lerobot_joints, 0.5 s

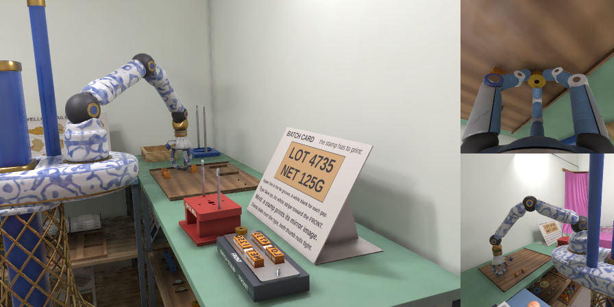R joints -40 58 5 80 -6 42 -49, 466 373 23, 1 0 -100, -10 100 0, 23, tips 0 -20 145, 16 9 144, -17 10 145. Torso joints 579. Base. Camera 96 -1410 422, 32 93 -18, 94 -33 -3
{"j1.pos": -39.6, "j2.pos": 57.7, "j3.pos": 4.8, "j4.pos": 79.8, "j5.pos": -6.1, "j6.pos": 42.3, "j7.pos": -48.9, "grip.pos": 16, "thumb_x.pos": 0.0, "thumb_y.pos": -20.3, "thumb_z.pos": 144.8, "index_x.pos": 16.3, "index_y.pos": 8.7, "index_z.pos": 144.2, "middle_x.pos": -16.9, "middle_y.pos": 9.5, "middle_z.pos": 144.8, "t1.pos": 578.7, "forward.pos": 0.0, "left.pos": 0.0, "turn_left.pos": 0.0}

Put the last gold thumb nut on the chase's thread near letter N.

{"j1.pos": -39.3, "j2.pos": 52.9, "j3.pos": 5.0, "j4.pos": 80.2, "j5.pos": -5.2, "j6.pos": 46.9, "j7.pos": -47.3, "grip.pos": 6, "thumb_x.pos": 0.0, "thumb_y.pos": -5.3, "thumb_z.pos": 137.3, "index_x.pos": -4.2, "index_y.pos": -1.3, "index_z.pos": 132.2, "middle_x.pos": 2.6, "middle_y.pos": -2.0, "middle_z.pos": 132.8, "t1.pos": 578.6, "forward.pos": 0.0, "left.pos": 0.0, "turn_left.pos": 0.0}
